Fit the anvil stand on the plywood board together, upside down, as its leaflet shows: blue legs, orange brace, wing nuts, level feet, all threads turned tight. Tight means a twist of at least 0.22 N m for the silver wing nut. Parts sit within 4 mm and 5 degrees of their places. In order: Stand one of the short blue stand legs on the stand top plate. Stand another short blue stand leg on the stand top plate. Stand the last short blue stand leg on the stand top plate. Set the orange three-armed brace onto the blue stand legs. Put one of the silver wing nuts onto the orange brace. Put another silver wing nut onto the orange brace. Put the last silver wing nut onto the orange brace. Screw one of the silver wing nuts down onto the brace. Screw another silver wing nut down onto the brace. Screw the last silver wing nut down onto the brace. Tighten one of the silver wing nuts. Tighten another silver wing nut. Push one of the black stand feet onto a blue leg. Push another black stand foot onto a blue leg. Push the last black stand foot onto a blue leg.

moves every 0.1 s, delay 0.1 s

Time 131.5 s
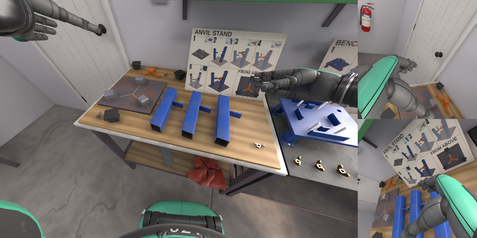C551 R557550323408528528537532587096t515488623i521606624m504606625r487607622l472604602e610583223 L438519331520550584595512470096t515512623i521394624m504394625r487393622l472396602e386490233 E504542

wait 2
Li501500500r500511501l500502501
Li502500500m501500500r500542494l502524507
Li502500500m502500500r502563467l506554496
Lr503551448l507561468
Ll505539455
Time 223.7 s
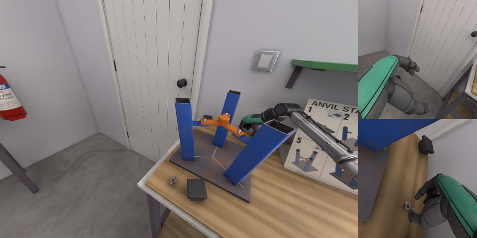C530 R595591378524595518437501578016t515525624i515569625m506544574r490540566l479539559e613564272 L393560256568558545549511413072t515496624i523410625m507410626r490460566l478461559e414599175 E485516

R500499500
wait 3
R500500500
hold
hold
R501500500
R501503500
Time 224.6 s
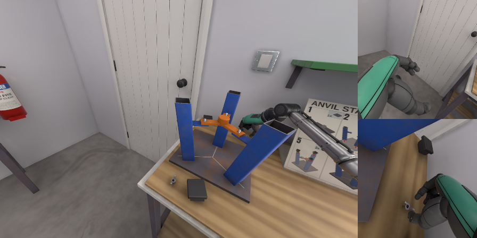C530 R595591378524595519437500578016t515525624i515569625m506544574r490540566l479539559e613564272 L393560256568558545549511413072t515496624i523410625m507410626r490460566l478461559e414599175 E485516

R501507500
R501512501500501500500
R501515501
R501515500
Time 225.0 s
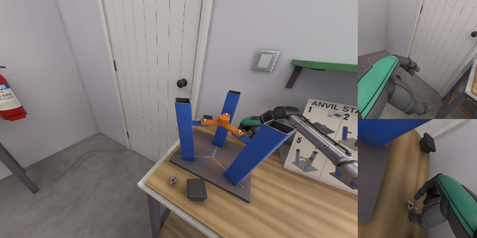C530 R596594378524595519438500578016t515525624i515569625m506544574r490540566l479539559e613565271 L393560256568558545549511413072t515496624i523410625m507410626r490460566l478461559e414599175 E485516

R501511500
R500507501
R500505500
R501506500
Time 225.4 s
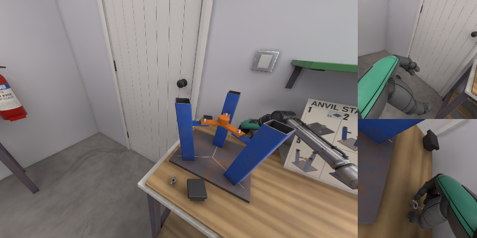C530 R596598379524595520438500578016t515525624i515568625m506544574r490540566l479539559e613566271 L393560256568558546549511413072t515496624i523410625m507410626r490460566l478461559e414599175 E485516

Rt501501500
Rt501505499i501496499m500500499r500500499l500500499
Rt501509498i501492498m500500497r500500497l500500497
R501505500t501512498i501489498l501500497
R500503499t501510498i501490498m500500497r500500497
R500500497t501508498i501492498m500500497r500500497l501501498
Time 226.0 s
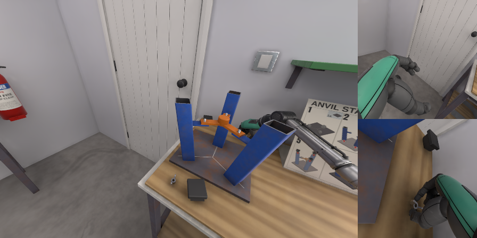C530 R596598379524595520438500578005t515533622i516562624m507544571r490540563l479539557e613566271 L393560256568558545549511413072t515496624i523410625m507410626r490460566l478461559e414599175 E485516

Rt501507498i501492498m500500497l501500498
Rm500500497r500500497l500500498
Rt501502500i501496500m500500497l500500498
R500500500t500499501i500500501m500500497r500501497l500500498
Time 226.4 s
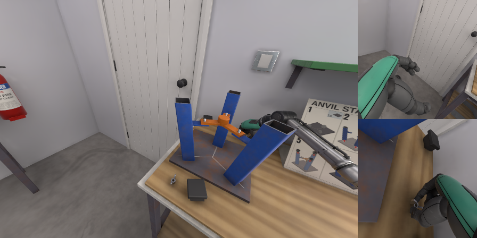C530 R596598378524595519438500578002t515535622i516560624m507544568r490540560l479540554e614566270 L393560256568558545549511413072t515496624i523410625m507410626r490460566l478461559e414599175 E485516

Rl500501499
Rt500503499i500499499m500501498l500501499
Rt500505499i500497499r499501499
R500500500t500503499i500499499m500501498l500501499
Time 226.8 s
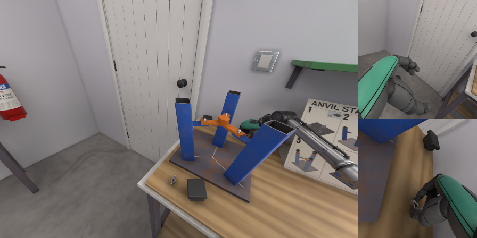C530 R596598378524595519438500578004t515533623i516560624m507544565r490541558l479541552e614566270 L393560256568558545549511413072t515496624i523410625m507410626r490460566l478461559e414599175 E485516

R500496500i500499500m500500499r500501499
R500491500t500501500r500501500
R500483498500499499500t500502500i500498500m500500501l500500501
R499478495499497497500m500500502r500500501
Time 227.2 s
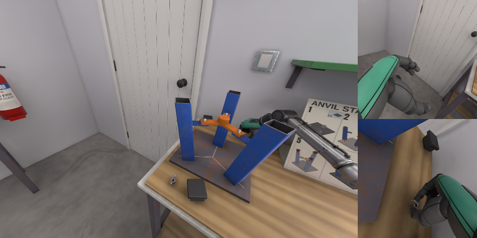C530 R596596378524595519437500578004t515533623i516561624m507545564r490542557l478541552e614565271 L393560256568558545549511413072t515496624i523410625m507410626r490460566l478461559e414599175 E485516

R497476488497494493500t500503499i500497499
R495478480496490489500i500496499
R493479471495485485500t500504499i501495499
R491480463493482483500t501505499i501494499
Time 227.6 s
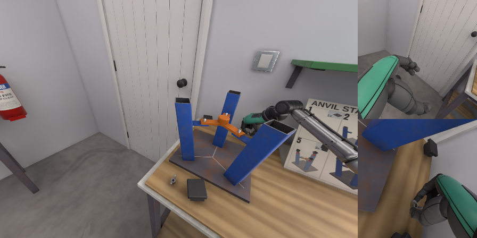C530 R595587373532593518431509572004t515534623i516561624m507545565r490542558l478541553e616561270 L393560256568558545549511413072t515496624i523410625m507410626r490460566l478461559e414599175 E485516

R489477459492481484500t501506498i501493498m500500499r500501499l501500499
R488472459492482486500t501508498i501492498m500500498r500501498
R486466462493485490500t500509497i501492497
R484461465494487495500t501510497i502490497l500500499
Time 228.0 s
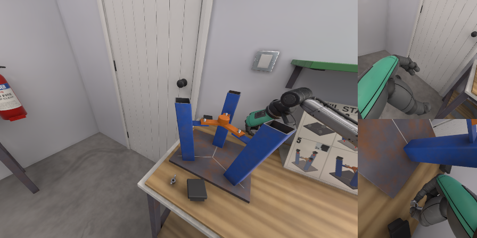C530 R590574355549584521419535547002t515535623i516559625m507545564r490543557l479541552e621549264 L393560256568558545549511413072t515496624i523410625m507410626r490460566l478461559e414599175 E485516

R481458472496490500500
R478456479499494504500t501510497
R473457488502498509500t501511497
R468459498503501513500i501490496
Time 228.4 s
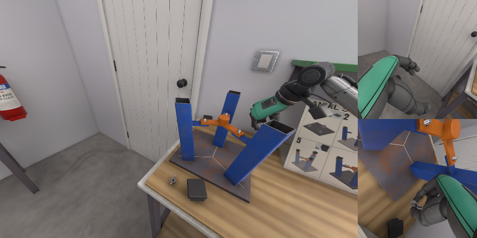C530 R582556344546585525414535536002t515535623i517559625m507545563r490543556l478541551e619550268 L393560256568558545549511413072t515496624i523410625m507410626r490460566l478461559e414599175 E485516

R462465507503503515500
R459472514503505516500
R457481519502506515500
R458490521502507514500
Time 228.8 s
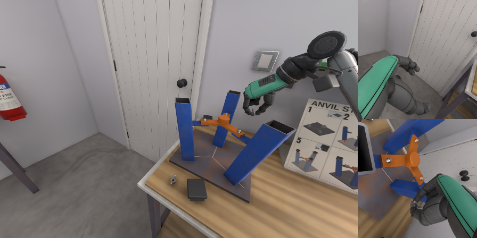C530 R565543347527592527410514542001t514535623i516559624m507545563r490543556l478541551e608553282 L393560256567558545549511413072t515496624i523410625m507410626r490460566l478461559e414599175 E485516

R466499518501506511500
R476505513501504507500
R487508507501502504500
R494507503t502507498i500494498m500501499
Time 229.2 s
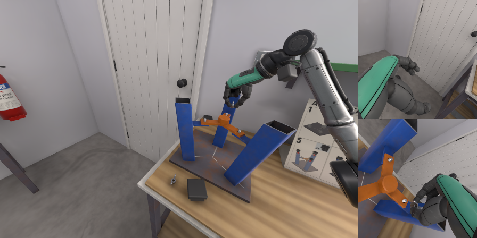C530 R552543354517595526412502548001t514535623i516559624m507545563r490543556l478541551e602555287 L393560256568558545549511413072t515496624i523410625m507410626r490460566l478461559e414599175 E485516

R499504501t502504499i500497499
Rm500500501r500500501l500500501
Rt501504499
Rm500499502
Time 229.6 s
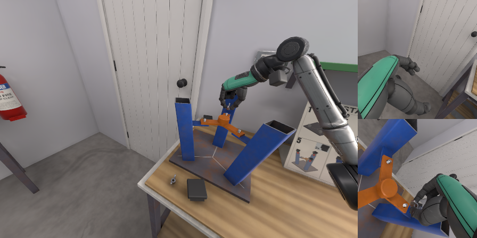C530 R550545355515595527413500549003t515535624i516560624m507545563r490543556l478541551e602556287 L393560256568558545549511413072t515496624i523410625m507410626r490460566l478461559e414599175 E485516

R500500499
R499501497500501501500
R499503495500501502500
R500505496
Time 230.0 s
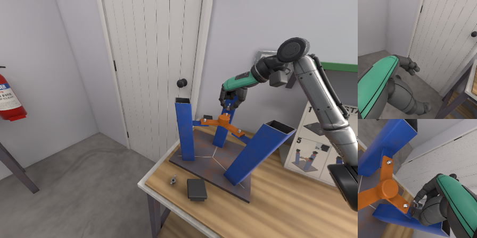C530 R550545353514595527413499549003t516535624i516560624m507544565r490543557l478541552e603557286 L393560256568558545549511413072t515496624i523410625m507410626r490460566l478461559e414599175 E485516

R500505499
R500505500
R500505500
R500504500
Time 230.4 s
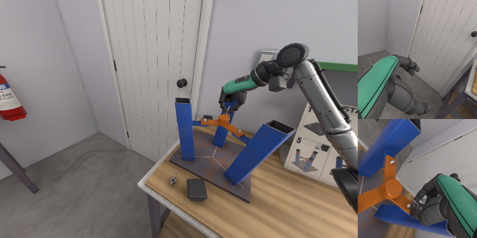C530 R550548353514595527413499549003t516535624i516560624m507544565r490543557l478541552e604558285 L393560256568558545549511413072t515496624i523410625m507410626r490460566l478461559e414599175 E485516

R500503500
R500502500
R500502499t500504499m499500501r500499501l501499501
R500503499
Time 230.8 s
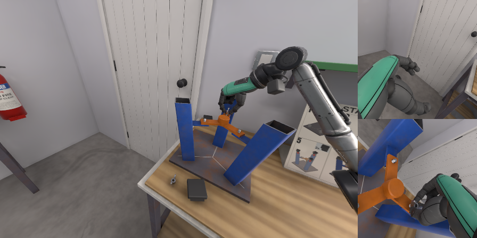C530 R550549353514595527413499549002t516535624i516560624m507544565r490542557l478541552e605559284 L393560256568558545549511413072t515496624i523410625m507410626r490460566l478461559e414599175 E485516

R500503500
hold
Rt500504499i501495499
Rt500505499i501493499r500501499l500501499
Rt500507498i501492498m500501499
Rt501505498i501494498
Rt500502499i500498499m500500499l500499500
